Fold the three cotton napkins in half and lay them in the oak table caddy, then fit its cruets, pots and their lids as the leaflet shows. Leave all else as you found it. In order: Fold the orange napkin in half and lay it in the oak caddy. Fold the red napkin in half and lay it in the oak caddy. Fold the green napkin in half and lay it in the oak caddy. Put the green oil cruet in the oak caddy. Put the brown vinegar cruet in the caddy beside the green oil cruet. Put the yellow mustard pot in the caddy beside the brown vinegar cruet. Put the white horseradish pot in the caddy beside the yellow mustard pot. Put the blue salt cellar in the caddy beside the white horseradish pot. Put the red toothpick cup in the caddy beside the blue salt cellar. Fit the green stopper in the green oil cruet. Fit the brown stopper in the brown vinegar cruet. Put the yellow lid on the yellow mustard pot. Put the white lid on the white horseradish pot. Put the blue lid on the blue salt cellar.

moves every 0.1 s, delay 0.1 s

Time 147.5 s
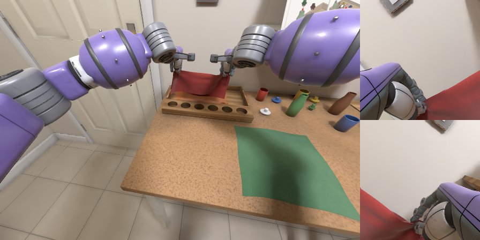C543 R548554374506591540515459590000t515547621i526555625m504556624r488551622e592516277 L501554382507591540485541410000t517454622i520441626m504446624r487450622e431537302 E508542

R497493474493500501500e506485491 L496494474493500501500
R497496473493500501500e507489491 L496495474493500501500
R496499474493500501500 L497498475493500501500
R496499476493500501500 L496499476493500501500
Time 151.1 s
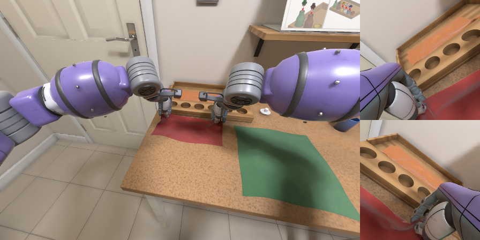C542 R537584338500600499516501599000t515547621i526555625m504556624r488551622e597522274 L490584346500600500483500401000t517453622i520441627m504445624r487450622e415544294 E508542

hold
hold
L500500500
hold
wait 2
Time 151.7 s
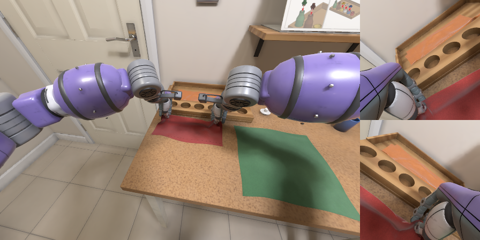C542 R537585338500600500517500599000t515547621i526555625m504556624r488551622e597523275 L490585347500600500483500401000t517453622i520441627m504445624r487450622e415545294 E508542

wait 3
Rt503522489i494484493 Lt502477488
Rt502514494i494488495m501494498r500501500 Lt501485493i500517493m500505498r500498500
Rt501500500i495496498m501499499r500504500 Lt499500500i500508497m500501500r500495500
Rt500490503i496500500m500501501r500506500 Lt498509503i500503499m500498501r500493500
Rt501489503i497500500 Lt498510503i500502499
Rt501490503i498500500 Lt498510502m500498500
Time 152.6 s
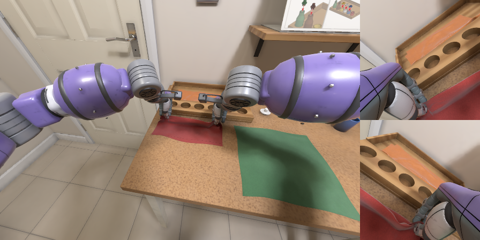C542 R537585338500600500517500599000t515542623i522557625m504557625r488556622e597523275 L490585347500600500483500401000t516458623i521443626m504444625r487444622e415545294 E508542

Rt500493501i499504500m500503500r500504500 Li500498500m500497500r500497500
Ri500504500m500504500r500504500 Lt500504500i500496500m500496500r500496500
Rt500498500
hold
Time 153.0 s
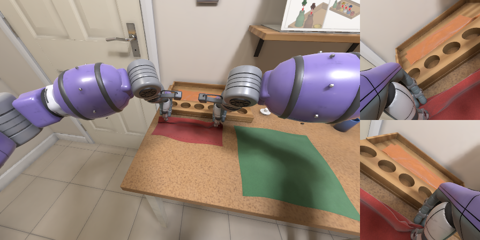C542 R537585338500600500517500599012t515533625i520560625m504560625r488560622e597523275 L490585347500600500483500401010t514466625i521441625m504441625r487440622e415545294 E508542

Rt500498500i501503500m500502500r500503500 Lt500502500i500498500m500498500r500498500
Rt500497500i500503500m500503500r500503500 Lt500503500i500497500m500496500r500496500
Ri500503500r500503500 Li500497500m500497500
Lr500498500
hold
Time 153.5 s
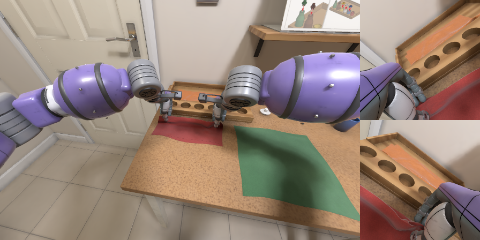C542 R537585338500600500517500599018t515530625i521563625m504563626r488564622e597523275 L490585347500600500483500401017t515469625i521437625m504437625r487436622e415545294 E508542

hold
Rt500498500i500502500m500502500r500502500 Lt500503500i500498500m500498500r500498500
Rt500496500i500503500m500504500r500503500 Lt500504500i500496500m500496500r500497500
Ri500503500r500503500 L500499500r500497500
Rt500498500 Lm500498500
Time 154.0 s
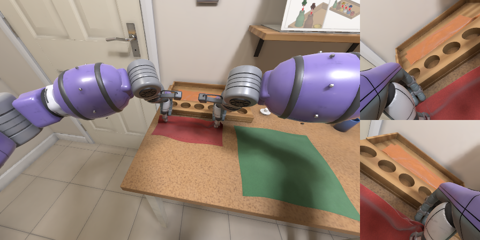C542 R537585338500600500517500599024t515527625i521566625m504566626r488567622e597523275 L490585347500600500483500401023t514472625i521434625m504434625r487433622e415545294 E508542

hold
hold
R500499500t500498500i500502500m500502500r500502500 Lt501503500i500498500m500498500r500497500
Rt500496500i500504500m500503500r500504500 L500499500t501504500i500497500m500497500r500496500
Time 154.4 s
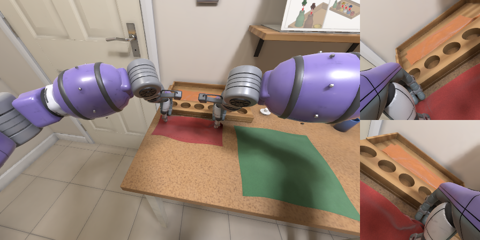C542 R537585338500600500517500599026t515526625i521567625m504568626r488568622e597523275 L490585347500600500483500401026t514473625i521432625m504433625r487432622e415545294 E508542

R500496500t500498500i500502500m500502500r500502500 L500496499t500503500i500498500m500498500r500498500
R500487498t500494500i500506500m500505500r500506500 L500488498t500506500i500495500m500494500r500495500
R500480495t500498500i500502500m500502500r500502500 L499481496t500502500i500498500m500497500r500498500
R499481493t500494500i500505500m500505500r500505500 L498481493t500505500i500495500m500495500r500495500
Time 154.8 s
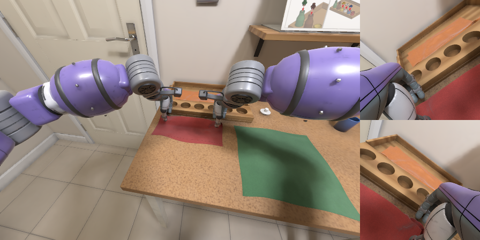C543 R537581338500600500517500599035t515522625i521572625m504572626r488573622e597522274 L490581346500600500483500401035t515479625i521428625m504428625r487427622e415544294 E508542

R499486491t500498500i500501500m500501500r500501500 L498486490t500502500i500498500m500499500r500498500e496490499
R499489488t500496500i500504500m500504500r500504500 L497489488t500504500i500496500m500496500r500496500
R499491484t500499500i500502500m500502500r500501500 L495491484t500502500i500498500m500498500r500498500
R499493480t500497500i500503500m500503500r500503500e506493493 L493492481t500503500i500497500m500497500r500498500
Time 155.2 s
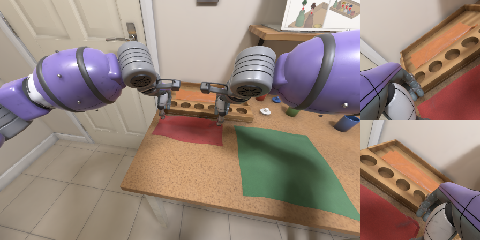C543 R537575333500600500517500599042t515518625i521575626m504575626r488576622e599519272 L489575341500600500483500401042t515482625i521424626m504424625r487424622e414540294 E508542

R499494478e505492493 L492494479
R500496479 L493496480t500501500r500499500
R500498482 L494499482
R500499488 L496500488
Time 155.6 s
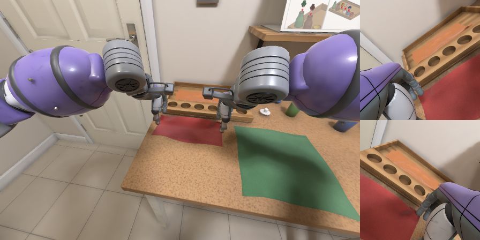C542 R537574325500600500517500599046t514516625i521577626m504577626r488578622e602517270 L486573333500600500483500401046t515484625i521422625m504422625r487422622e409540291 E508542

R500500492 L498500493
L499500497
hold
hold
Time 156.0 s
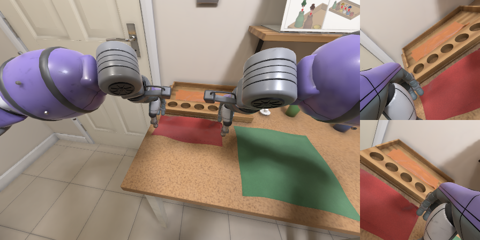C542 R537573322500600500517500599047t514516625i521577626m504577626r488578622e603516268 L485573330500600500483500401046t515484625i521422625m504422625r487422622e407540290 E508542

R499500500t501501500i500499500r500499500 Li500501500m500501500
R499501500t501500500 L500501500
R499503500501500500500t500502500m500499500r500498500 L499503500501500500500t500498500i500502500m500502500r500502500
R498506499i500499500m500498500 L498506500t501495500i500502500
R497508499502500500500t500503500i500497500m500497500r500497500 L497508500501500500500t500498500i500502500m500502500r500502500
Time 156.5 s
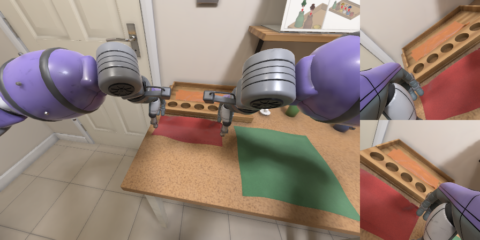C542 R536574322500600500517500599046t515517625i521577626m504577626r488577622e602517269 L485574330500600500483500401045t515484625i521423625m504423625r487422622e407540289 E508542

R497511500t500504499m500498499 L497511500502500500500t500496500i500503500r500503500
R497514500502500500500t501509499i500495499m500497499r500497500 L497514499502500500500t500492498i500506499m500504499r500503500
R497516499502500499500t500501500i500499500m500499500 L497516499502500499500t500499500i500501500m500501500
R497516499t500505500i500497500m500498500 L497517500t500495499i500503499m500503499
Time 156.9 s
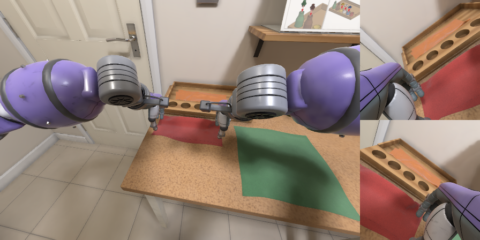C542 R535578322500600503517497599037t515522624i521573625m504574625r488574622e602519270 L483578330500600503483503402037t515478624i521427625m504426625r487426622e406542288 E508542

R498516500501500500500t500497500i500500501 L499515500501500500500t500503501i500499501m500501501
R500515500t500498500 L500515500m500501500
R501513500i500501500 L501513500i500499500
R500510500 L500511500
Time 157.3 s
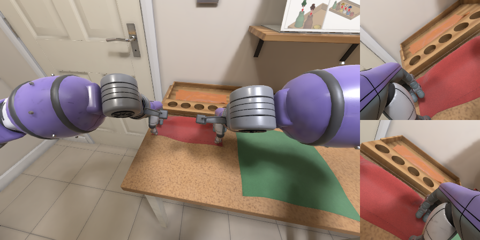C542 R535585321501600504517496598035t515522624i521572626m504572625r488573622e601523272 L483585330500600504483504402035t515478624i521428626m504428625r487427622e404546286 E508542

R500507500 L500507500
R500505500 L500504500
L500502500
hold
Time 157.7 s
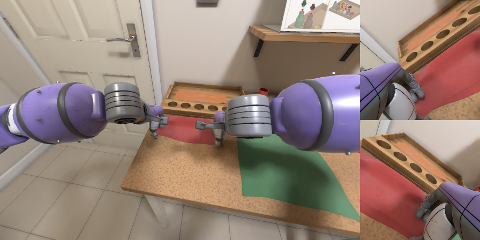C542 R534589321501600504517496599036t515521624i521572626m504572625r488573622e601525272 L483588330501600504483504402036t515479625i521428625m504428625r487427622e404547286 E508542

hold
hold
R500501500
R500502500 L500501500
R500503500 L500503500
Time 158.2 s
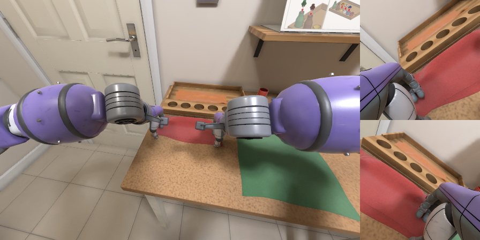C542 R534589321501600504517495598036t515521624i521573626m504572625r488573622e601525272 L483589330501600504483504402036t515479625i521428625m504428625r487427622e404548286 E508542

R500504500 L500505500
R500504500 L500504500
R500503500 L500503500
hold
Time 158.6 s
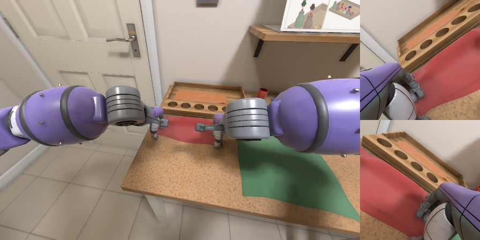C542 R534590322501600505517495598036t515521624i521573626m504572625r488573622e601526272 L483590330501600504483504402036t515479625i521428625m504428625r487427622e404548286 E508542

hold
R500503499
Re498496501 L500502499
R500503498t500499501 L499502498e498497500
R500502497 L499502497
R500502495 L500502496t500502500
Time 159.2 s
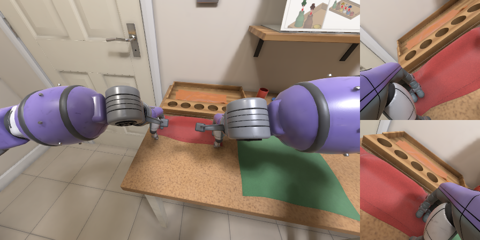C542 R534590321501600504517495599035t515522624i521573626m504572625r488573622e601524272 L483590330501600504483504402034t515477624i521428625m504428625r487427622e404548286 E508542

R499503494 L500502494t500503500
R499503494t499495501 L499502493t500505500
R499503493t499493501 L498501494
R500503493t499492501 L499501494t500506500
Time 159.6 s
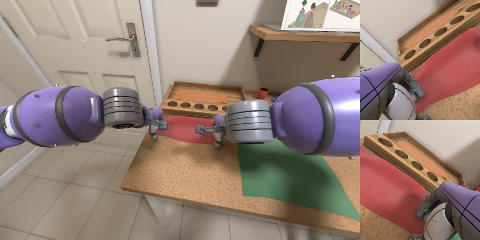C542 R534589319500600505517495598031t515526624i521573626m504572625r488573622e601524272 L483590328501600504483504402033t515476624i521428625m504428625r487427622e403547285 E508542

R499503493t499491501 L499501494
R499503493t499490501 L499501495t500504501
R499503493t499489501 L499501495
R500503493t499489501 L499501494
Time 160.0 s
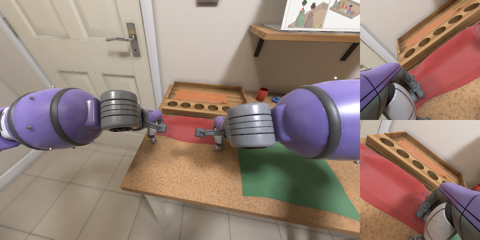C542 R534589317500600505517495598033t515525624i521573626m504572625r488573622e601524272 L482590326501600504483504402036t515479624i521428625m504428625r487427622e403547285 E508542

R500503493 L500501494
R499503494t500490501 L500502495
R499503495t500490500 L500502496
hold
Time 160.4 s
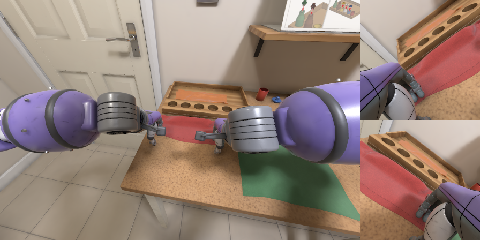C542 R534589315500600505517495598036t515522624i521573626m504572625r488573622e601524272 L482590324501600504483504402035t515478624i521428625m504428625r487427622e402547284 E508542

R500503497 L500501498t500506501
hold
hold
Rt499495501
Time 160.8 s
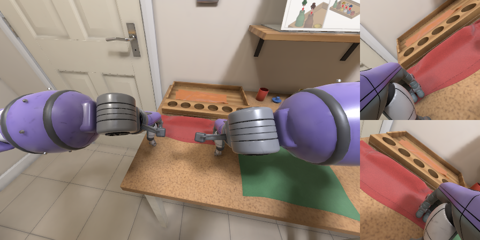C542 R533589314500600505517495598039t515518624i521573626m504572625r488573622e601524272 L482589323501600504483504402036t515479624i521428625m504428625r487427622e402547284 E508542

hold
Rt499496501 Lt499505501
R500502499t499496501
R500500499t499497501 L500499500
R500498500 L500497501
R500495501t499498500 L500495502
R501495503t500503500 L500494503t500498499
